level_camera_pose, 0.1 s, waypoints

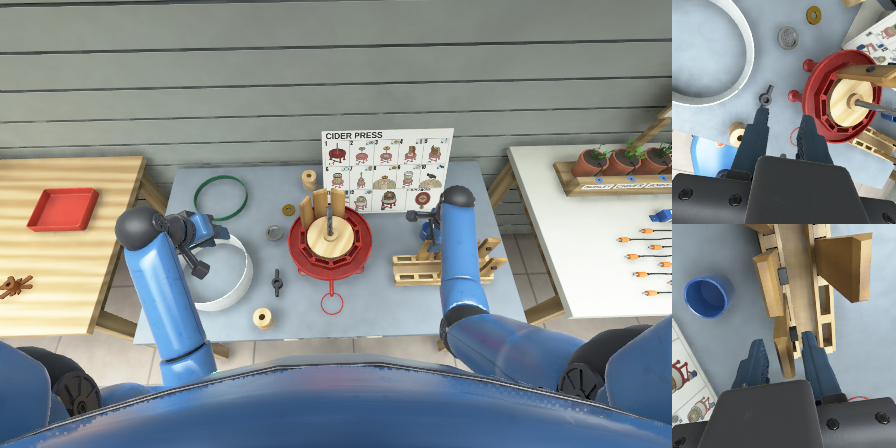R 284 872 416, 0 100 0, 3 0 -100, 34. L -276 681 338, 20 90 38, 89 -33 31, 30. Base. Camera 1029, 0 88 48, 100 0 0
R571718354500600500503500400034 L431670334520590538589467531030 B500500500

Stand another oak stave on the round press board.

R571719354500600500503500400034 L431670335520590538590467530030
